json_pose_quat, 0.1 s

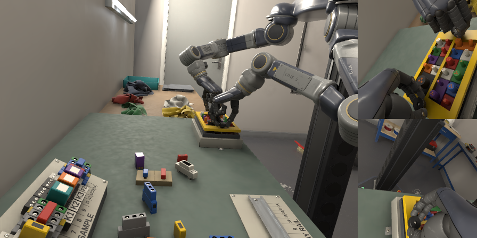R 357 -120 938, 0 -1 -100, -84 54 0, 17, tips 16 31 124, 24 63 124, 6 62 124, -9 40 60, -21 40 54. L 356 81 938, -1 0 -100, -84 55 1, 16, tips 16 -31 124, 24 -60 124, 5 -63 124, -10 -40 59, -21 -40 54. Base. Camera 589 899 1179, -9 -96 -28, -99 7 8
{"right": {"position": [0.357, -0.120, 0.938], "rotation": [0.003, 0.478, -0.878, 0.003], "gripper": 0.017, "thumb": [0.016, 0.031, 0.124], "index": [0.024, 0.063, 0.124], "middle": [0.006, 0.062, 0.124], "ring": [-0.009, 0.040, 0.060], "little": [-0.021, 0.040, 0.054]}, "left": {"position": [0.356, 0.081, 0.938], "rotation": [0.002, 0.476, -0.880, -0.003], "gripper": 0.016, "thumb": [0.016, -0.031, 0.124], "index": [0.024, -0.060, 0.124], "middle": [0.005, -0.063, 0.124], "ring": [-0.010, -0.040, 0.059], "little": [-0.021, -0.040, 0.054]}, "base": [0.000, 0.000, 0.000]}

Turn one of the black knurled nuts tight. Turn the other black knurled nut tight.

{"right": {"position": [0.355, -0.119, 0.937], "rotation": [0.002, 0.265, -0.964, 0.002], "gripper": 0.003, "thumb": [0.016, 0.044, 0.120], "index": [0.023, 0.058, 0.123], "middle": [0.006, 0.058, 0.123], "ring": [-0.010, 0.041, 0.058], "little": [-0.021, 0.040, 0.052]}, "left": {"position": [0.357, 0.082, 0.936], "rotation": [0.001, 0.263, -0.965, -0.004], "gripper": 0.002, "thumb": [0.014, -0.040, 0.121], "index": [0.023, -0.060, 0.124], "middle": [0.006, -0.060, 0.123], "ring": [-0.010, -0.042, 0.057], "little": [-0.021, -0.040, 0.052]}}
